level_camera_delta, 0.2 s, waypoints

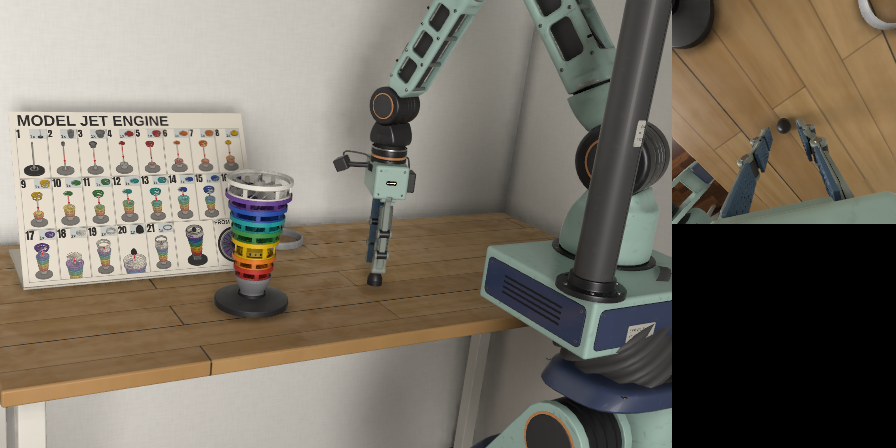R 122 486 1391, 0 100 1, -14 -1 99, 44. Base. Camera 1300, 3 30 95, 100 -10 0

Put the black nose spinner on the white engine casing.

R500515500500500500500 B500500500
